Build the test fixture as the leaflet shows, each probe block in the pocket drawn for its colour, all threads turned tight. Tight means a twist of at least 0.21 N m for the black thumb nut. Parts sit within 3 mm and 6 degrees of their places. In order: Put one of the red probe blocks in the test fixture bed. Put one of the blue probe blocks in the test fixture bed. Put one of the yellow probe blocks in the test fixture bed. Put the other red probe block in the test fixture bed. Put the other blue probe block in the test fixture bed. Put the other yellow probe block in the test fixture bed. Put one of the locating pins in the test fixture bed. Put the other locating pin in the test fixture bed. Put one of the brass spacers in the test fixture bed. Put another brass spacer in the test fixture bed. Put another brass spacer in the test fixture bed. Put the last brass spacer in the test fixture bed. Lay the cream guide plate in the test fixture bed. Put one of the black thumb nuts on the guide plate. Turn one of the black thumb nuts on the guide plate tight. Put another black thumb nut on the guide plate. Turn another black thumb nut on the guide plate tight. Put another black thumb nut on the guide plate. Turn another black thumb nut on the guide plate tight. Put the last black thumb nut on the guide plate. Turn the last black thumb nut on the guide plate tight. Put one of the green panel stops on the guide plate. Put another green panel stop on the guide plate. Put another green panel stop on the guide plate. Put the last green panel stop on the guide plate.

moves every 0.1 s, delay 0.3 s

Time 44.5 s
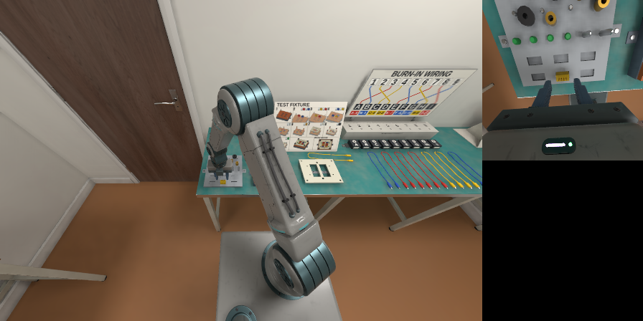C550 R474677367500600501600500499043e500545325

R500514500
R500518500
R500516500
R500511500
R500505500
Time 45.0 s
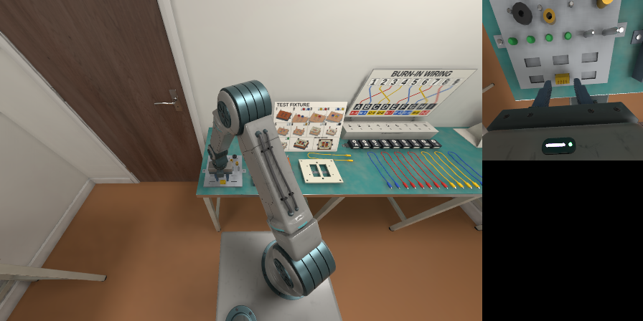C550 R474684367499600501600501499043e499549328

hold
hold
R501500500500500500477
hold
hold
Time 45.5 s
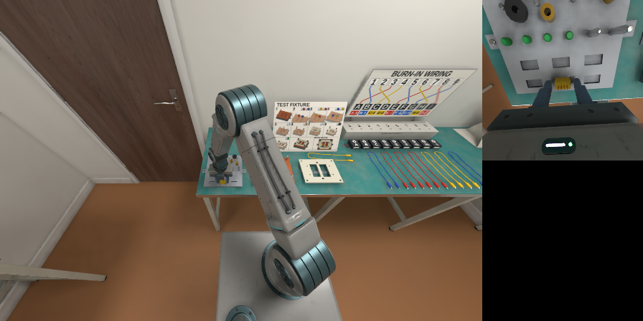C550 R474686367499600501600501499043e498551330

hold
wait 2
R500493500
R502485500
R512476501
R524470503
